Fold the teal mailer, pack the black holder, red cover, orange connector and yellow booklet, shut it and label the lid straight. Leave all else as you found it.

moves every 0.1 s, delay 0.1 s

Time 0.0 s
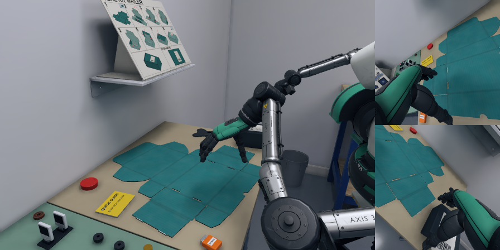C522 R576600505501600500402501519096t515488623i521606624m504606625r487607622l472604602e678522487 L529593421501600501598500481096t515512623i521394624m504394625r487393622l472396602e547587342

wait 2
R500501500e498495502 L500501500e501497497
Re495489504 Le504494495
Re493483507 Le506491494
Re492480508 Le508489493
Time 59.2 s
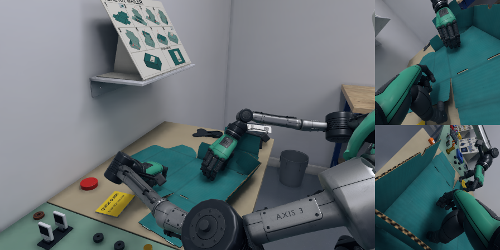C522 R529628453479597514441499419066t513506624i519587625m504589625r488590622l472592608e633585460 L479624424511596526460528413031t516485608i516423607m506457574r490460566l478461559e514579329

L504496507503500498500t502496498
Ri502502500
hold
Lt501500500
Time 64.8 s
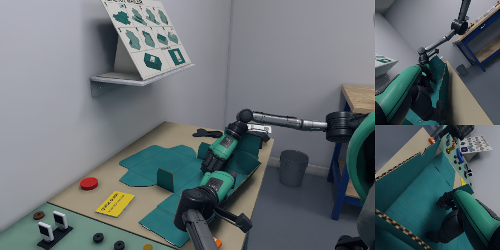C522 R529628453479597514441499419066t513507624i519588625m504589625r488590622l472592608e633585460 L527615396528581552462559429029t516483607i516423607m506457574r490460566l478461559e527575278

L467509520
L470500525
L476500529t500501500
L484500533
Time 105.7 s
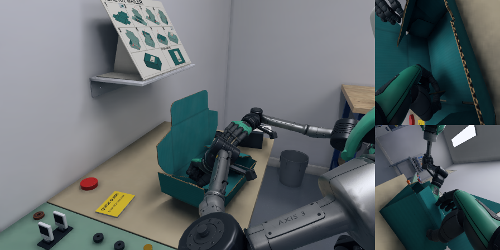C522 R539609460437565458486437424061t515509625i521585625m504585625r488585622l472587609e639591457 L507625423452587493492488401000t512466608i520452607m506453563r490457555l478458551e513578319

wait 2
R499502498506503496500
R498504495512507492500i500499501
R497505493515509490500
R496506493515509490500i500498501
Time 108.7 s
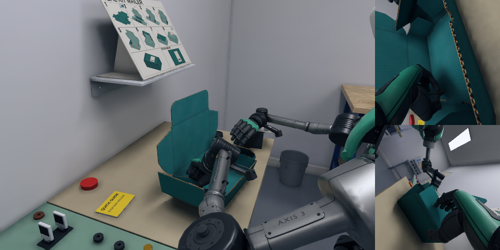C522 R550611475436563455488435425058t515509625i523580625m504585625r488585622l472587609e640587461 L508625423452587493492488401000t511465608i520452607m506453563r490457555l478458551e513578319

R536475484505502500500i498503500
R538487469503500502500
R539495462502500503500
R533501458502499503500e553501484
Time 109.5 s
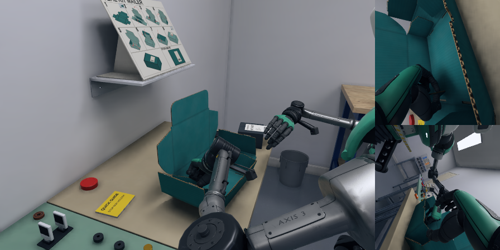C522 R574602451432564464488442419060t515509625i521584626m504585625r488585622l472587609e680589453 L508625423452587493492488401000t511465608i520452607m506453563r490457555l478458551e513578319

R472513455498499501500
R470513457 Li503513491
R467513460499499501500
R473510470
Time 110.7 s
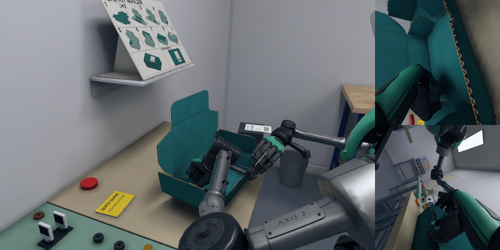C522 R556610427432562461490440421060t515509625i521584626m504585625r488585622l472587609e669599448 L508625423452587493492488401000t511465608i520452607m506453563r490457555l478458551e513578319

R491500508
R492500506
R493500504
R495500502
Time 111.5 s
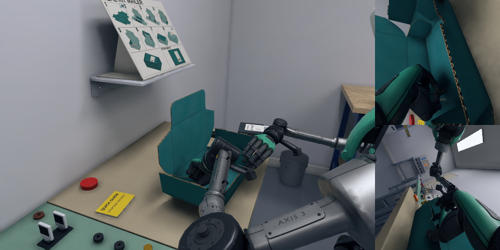C522 R551610431432562461490440421060t515509625i521584626m504585625r488585622l472587609e663599449 L507625423452587493492488401000t511465608i520452607m506453563r490457555l478458551e513578319

R534493523500495500500t499500499e521486510
R539490537501496500500e523483512
R533488544e517484511
R529487548501500499500
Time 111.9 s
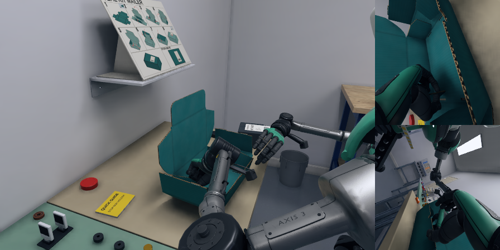C522 R563607441434562459494440420060t515510624i521584626m504585625r488585622l472587609e669595452 L507625423452587493492488401000t511465608i520452607m506453563r490457555l478458551e513578319

R527487549t500500501
R519489551501501498500
R508492552501501497500
R490497551500501495500
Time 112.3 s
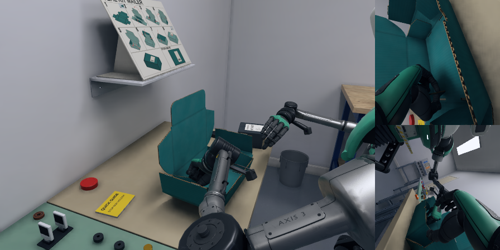C522 R572603461434564460492441419060t515509625i521584626m504585625r488585622l472587609e672589457 L507625423452587493492488401000t511465608i520452607m506453563r490457555l478458551e513578319

R473503547500501494500
R460513537499501495500 Lt506475480i503513492
R456520525498500497500
R462521507497499499500
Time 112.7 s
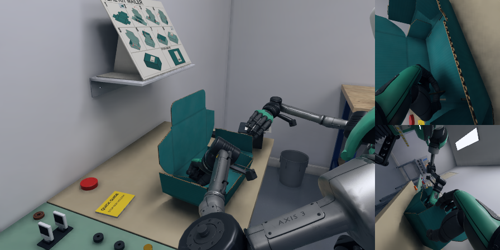C522 R562606478438567459488440421060t515510625i521584626m504585625r488585622l472587609e654586463 L508625423452587493492488401000t511465608i520452607m506453563r490457555l478458551e513578319

R470517493497499500500
R478513482497499501500e485503495
R482509477498499502500
R485502474498499502500
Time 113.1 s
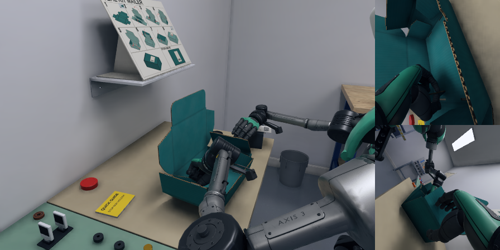C522 R550612475439565454490436424060t515510625i521585626m504585625r488585622l472587609e638585462 L508625423452587493492488401000t511465608i520452607m506454563r490457555l478458551e513578319

R485497473498499501500
R485493474i500499500
R486493476501500499500
R491496484i500499500
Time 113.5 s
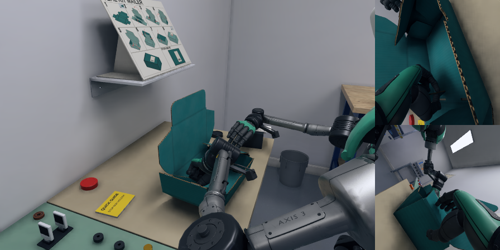C522 R544610464439563452491435425060t515510625i521585626m504585625r488585622l472587609e638589459 L508625423452587493492488401000t511465608i520452607m506454563r490457555l478458551e513578319

R496498493
hold
Ri501499499
hold
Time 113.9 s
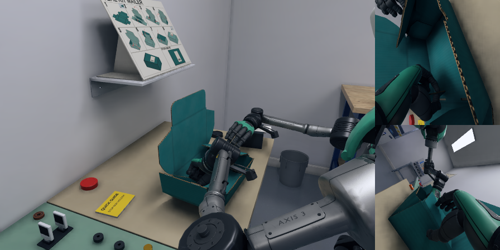C522 R543610461439564453491436424060t515510625i521584626m504585625r488585622l472587609e639590458 L508625423452587493492488401000t511465608i520452607m506454563r490457555l478458551e513578319

R502502506
R507505515499500501500
R512507522i500500501
R513509524
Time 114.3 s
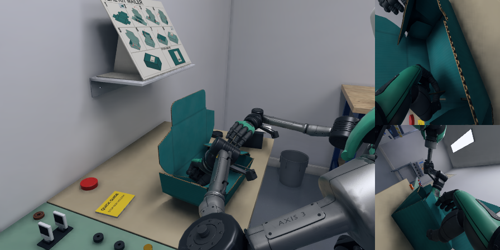C522 R545611465439563452491435425060t515510625i521585625m504585625r488585622l472587609e638589458 L508625423452587493492488401000t511465608i520452607m506454563r490457555l478458551e513578319

R513507524
R513501524i500497500
R513492522
R511484519502500499500i500497500
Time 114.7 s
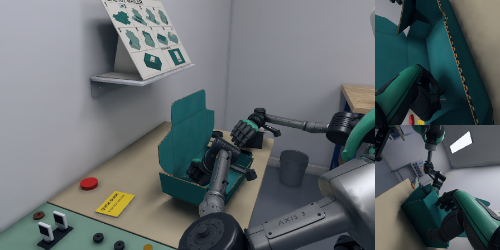C522 R551612476438563452492435425060t515509625i521585625m504585625r488585622l472587609e636585461 L508625423452587493492488401000t511465608i520452607m506454563r490457555l478458551e513578319

R508478515503501498500i500498500
R506474512504502498500e512490510
R508479508505500500500i500501500
R512488505507495503500
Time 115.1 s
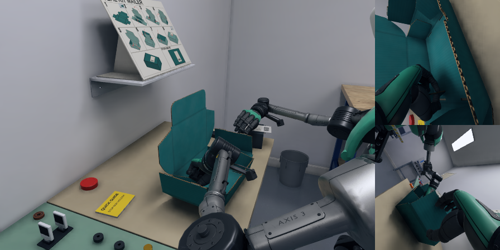C522 R554603481439566457489439422059t515509625i521583625m504585625r488585622l472587609e640581465 L508625423452587493492488401000t511465608i520452607m506454563r490457555l478458551e513578319

R515496502508491506500
R517501500509489508500
R519503499509488508500
R519504498509487508500
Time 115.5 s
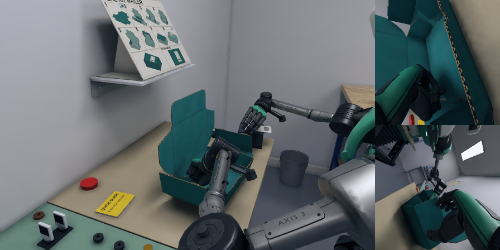C522 R560602482439566456504447415060t515509625i521584625m504585625r488585622l472587609e641580466 L508625423452587493492488401000t511465608i520452607m506454563r490457555l478458551e513578319

R515503498507490507500
hold
hold
hold
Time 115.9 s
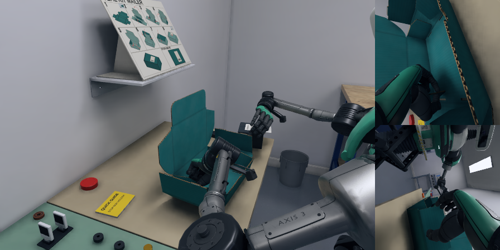C522 R565603481438564454518455413060t515509625i521584625m504585625r488585622l472587609e643580466 L508625423452587493492488401000t511465608i520452607m506454563r490457555l478458551e513578319

Rt501506500i500508500m500509501r500493500l499496500
R500500500500499500500t503518500i499505501m500516500r499488500l498490501
Ri500506501m500516500r499488500l499490501
Ri500505500m501516498r500489500l501491500
Ri500507500m501516497l501493500
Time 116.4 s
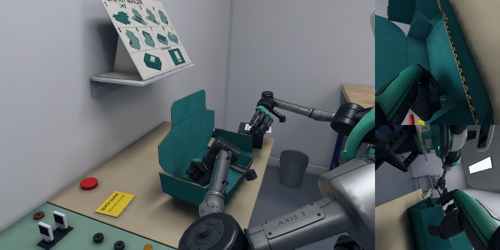C522 R565603481439564454518455413056t517523625i521590626m504599625r487574622l471578610e643580466 L508625423452587493492488401000t511465608i520452607m506454563r490457555l478458551e513578319

Ri500507499m500516496l501495499
Ri500506499m500516495
Ri500506499m500516494
Rm500513494
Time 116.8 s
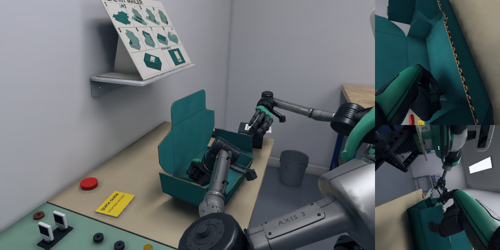C522 R565603481439564454518455413069t517527625i521600625m504623620r487568622l472570609e643580466 L508625423452587493492488401000t511465608i520452607m506454563r490457555l478458551e513578319

Ri500505499m500510495
Ri500505498m500507497
Rm500505498
Rm500505498
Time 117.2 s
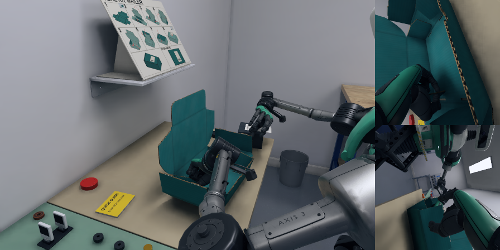C522 R565603481439564454518455413078t518527625i521606624m504635614r487568622l472570609e643580466 L508625423452587493492488401000t511465608i520452607m506454563r490457555l478458551e513578319

R499504498m500505498
R497511493500500501500m500505498
R496517489500499502500m500505498
R496520488501499502500m500505497
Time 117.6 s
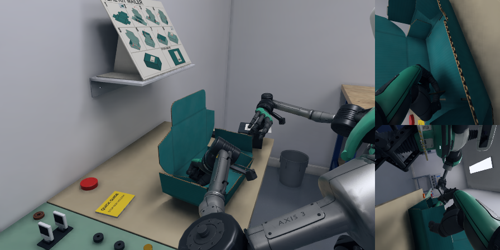C522 R564606479438564454519455413081t518527625i521605625m504643611r487568622l472570609e643581466 L508625423452587493492488401000t511465608i520452607m506454563r490457555l478458551e513578319

R495519488
R494519488500500501500
R493516487
R491514485499499501500
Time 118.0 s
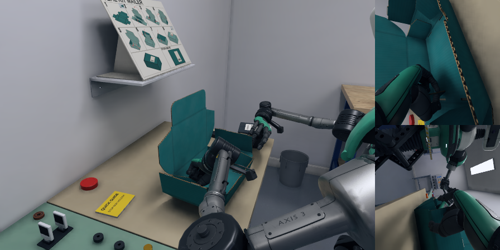C522 R562614474438563454520456413083t518527625i521605625m504647609r487568622l472570609e643585463 L508625423452587493492488401000t511465608i520452607m506454563r490457555l478458551e513578319

R490506483499498501500
R489499482498498500500r500501499e497503497
R490493483497498500500r500502499e498502498
R490491482r500503500e499502498
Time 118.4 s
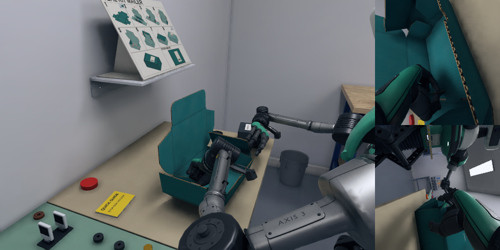C522 R558615467438561451523454414083t518527625i521605625m504647609r487567621l472570609e642587461 L508625423452587493492488401000t511465608i520452607m506454563r490457555l478458551e513578319

R492492486r500503501e500503498
R495495492r500503502
Rr500502502
Rr500500502
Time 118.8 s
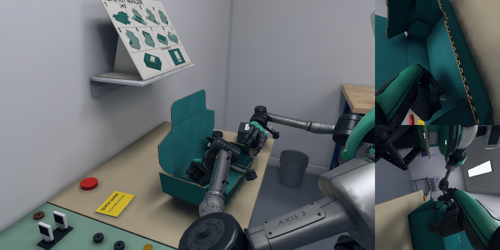C522 R556613463438561450523453415083t518527625i521605624m504647609r487570622l472570609e642588460 L508625423452587493492488401000t511465608i520452607m506454563r490457555l478458551e513578319

Rr500497501
Ri501508497r500495500
Ri502507498r501494498
Ri502507497r500497497
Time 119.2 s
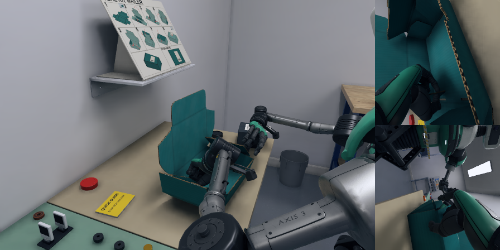C522 R556613463438560449524453415085t518527625i521609623m504647609r487567623l472570609e642588460 L508625423452587493492488401000t511465608i520452607m506454563r490457555l478458551e513578319

Ri501509496r500502498
Ri501511494r500505498
Ri501510495r500508500
Rr499508501
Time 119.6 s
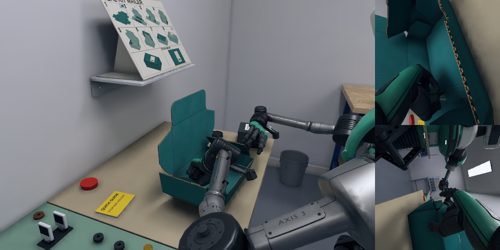C522 R556613463438560449523453415092t518527625i523622616m504647609r488569619l472570609e642588460 L508625423452587493492488401000t511465608i520452607m506454563r490457555l478458551e513578319

Rr499505503
Rr499498502
Rr500493502
Rr501492501
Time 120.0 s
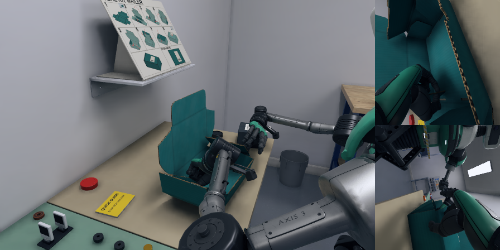C522 R556613463438560449524453415092t518527625i524622616m504647609r487571622l472570609e642588460 L508625423452587493492488401000t511465608i520452607m506454563r490457555l478458551e513578319

Rr501491500
Rr502493498
Rr501497497
Rr501506498
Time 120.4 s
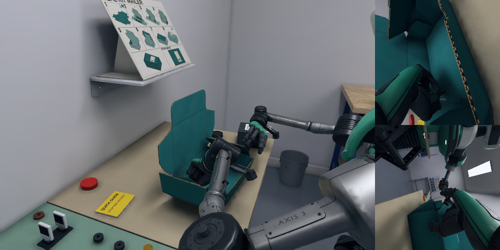C522 R556613463438560449524453415092t518527625i524622616m504647609r488561622l472570609e642588460 L508625423452587493492488401000t511465608i520452607m506454563r490457555l478458551e513578319

R499499498502500500500r500507498
R498497493506501502500r499509500
R497497490510502503500r498511502
R497499492511503504500r497508503
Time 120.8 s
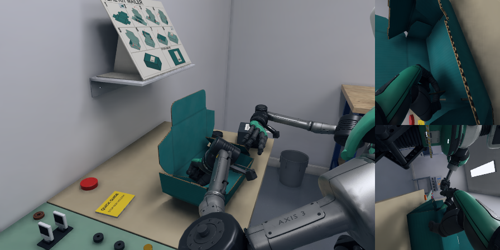C522 R555612461437562453524458412092t518527625i524622616m504647609r488569619l472570609e643589460 L508625423452587493492488401000t511465608i520452607m506454563r490457555l478458551e513578319

R497501495511504504500r497502503
R498502496511504505500r499494502
R498502497511504505500r501492501
R498503497511504505500r502492500
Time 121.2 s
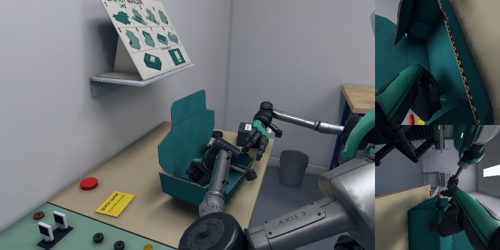C522 R554612459431564467521474406092t518527625i524622616m504647609r485571623l472570609e650590460 L508625423452587493492488401000t511465608i520452607m506454563r490457555l478458551e513578319

R499503497511505504500r502495500
R500503497511506504500
R500502498508506503500
R499501499504503501500
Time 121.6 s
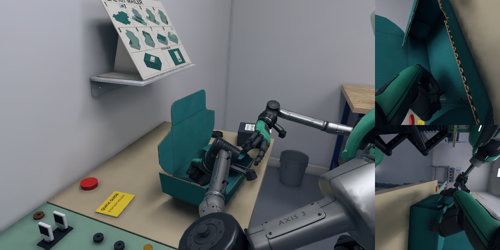C522 R553613459425563482515490402092t518527625i524622616m504647609r487566623l472570609e657591459 L508625423452587493492488401000t511465608i520452607m506454563r490457555l478458551e513578319

R499501500501501500500
hold
hold
Ri499495503
Ri498485508
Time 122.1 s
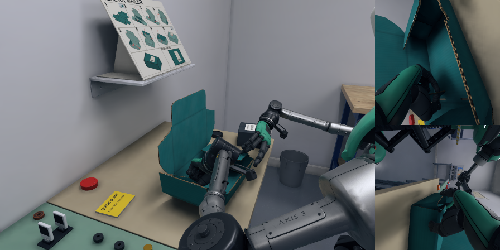C522 R553613459424563485513492401092t518527625i524622616m504647609r487565623l472570609e659591458 L508625423452587493492488401000t511465608i520452607m506454563r490457555l478458551e513578319

Ri498485507
Ri499488505
Ri499488504
Ri499487504
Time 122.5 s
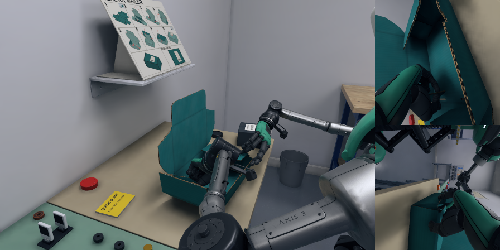C522 R553613459424563484513492401084t518527625i522606624m504647609r487565623l472570609e659591458 L508625423452587493492488401000t511465608i520452607m506454563r490457555l478458551e513578319

Ri500489503
Ri500495501
Ri500500499
Ri499502499r500499500
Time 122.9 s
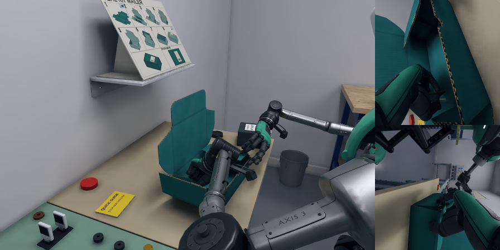C522 R553613459424563484513492401079t518527625i522596627m504647609r487565623l472570609e659591458 L508625423452587493492488401000t511465608i520452607m506454563r490457555l478458551e513578319

hold
Ri500496501r501500500
hold
Ri500495501r500501500
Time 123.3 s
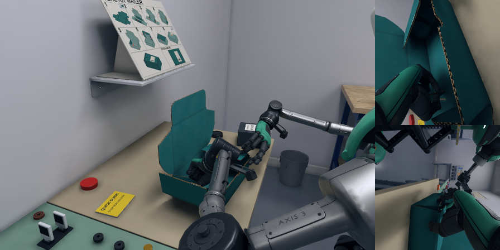C522 R553613459424563484513492401080t518527625i521598626m504647609r487564623l472570609e659591458 L508625423452587493492488401000t511465608i520452607m506454563r490457555l478458551e513578319

Ri500497501
Rr500501500
R500502500500501496500i500499500
R500503499501502492500i499499500r501500500
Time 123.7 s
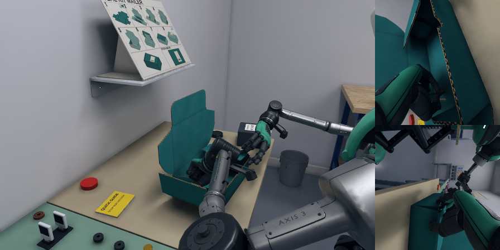C522 R553613459424563484513492401079t518527625i521596627m504647609r487564623l472570609e659591458 L508625423452587493492488401000t511465608i520452607m506454563r490457555l478458551e513578319

R499504498501502489500
R499504498501501489500r500499500
R500504499500501489500i500495501r500501501
R500504499500502488500
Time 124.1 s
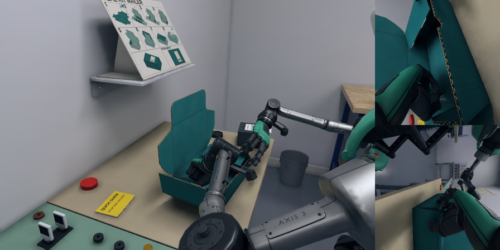C522 R553615458432572487510491401078t518527625i521595627m504647609r488564623l472570609e657589460 L508625423452587493492488401000t511465608i520452607m506454563r490457555l478458551e513578319

R500504499500502488500
R500505499500501488500i500498500
R500505500500501488500i500497500
R499505500500501489500
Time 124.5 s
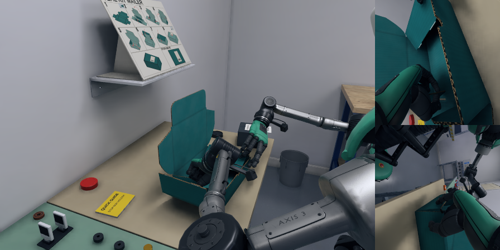C522 R554616458444582488507490401076t518527625i521591628m504647609r487565623l472570609e653588461 L508625423452587493492488401000t511465608i520452607m506454563r490457555l478458551e513578319

R499503500500501492500
hold
R500502501
hold
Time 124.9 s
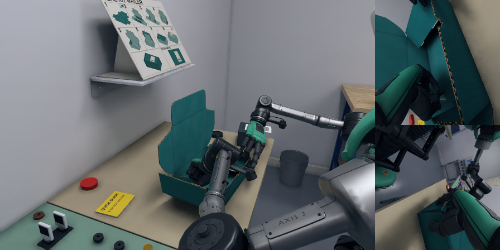C522 R554617458452587488504489401075t518528625i521589628m504647609r487566624l472570609e650586462 L508625423452587493492488401000t511465608i520452607m506454563r490457555l478458551e513578319

hold
hold
R500502501500501496500
R500503501500502492500
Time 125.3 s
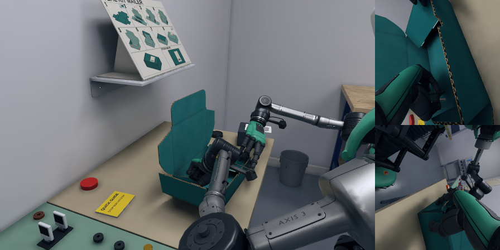C522 R554617458452587488504489401075t518528625i521589628m504647609r487566624l472570609e650586462 L508625423452587493492488401000t511465608i520452607m506454563r490457555l478458551e513578319

R500504501500502490500
R500505502500502489500
R500505501501502490500
R499504501501502490500
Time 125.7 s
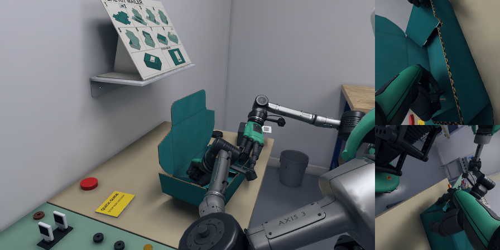C522 R554618458464593489500488401075t518528625i521589628m504647609r487567624l472570609e645585463 L508625422452587493492488401000t511465608i520452607m506454563r490457555l478458551e513578319

R499504501501502490500
R499504501500501489500
R499505500500501489500
R499505500501501490500
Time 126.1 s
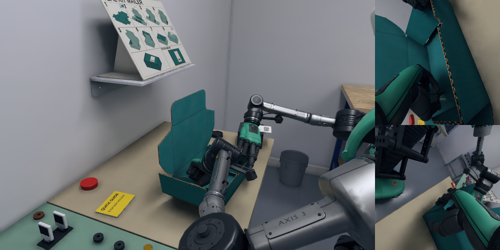C522 R554620458475596490497489401075t518528625i521589628m504647609r487567624l472570609e641584463 L508625423452587493492488401000t511465608i520452607m506454563r490457555l478458551e513578319

R498505500501501490500
R498505501501501491500
R498503501501500494500
hold
